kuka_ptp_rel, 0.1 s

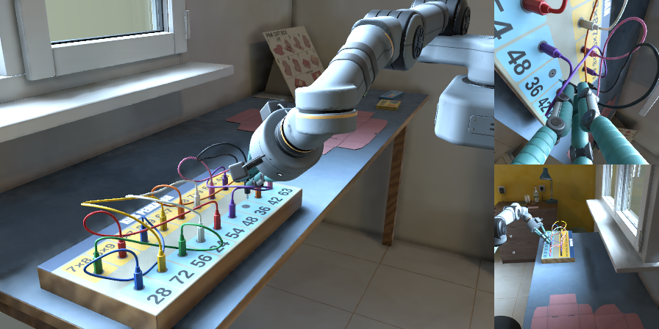R joints 22 -106 86 30 -82 118 119, 443 316 100, 63 -47 -62, 76 52 39, 7. Torso joints 728. Camera 58 1030 430, 45 -82 -35, -88 -48 0

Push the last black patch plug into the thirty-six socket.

GRIP(0.4)
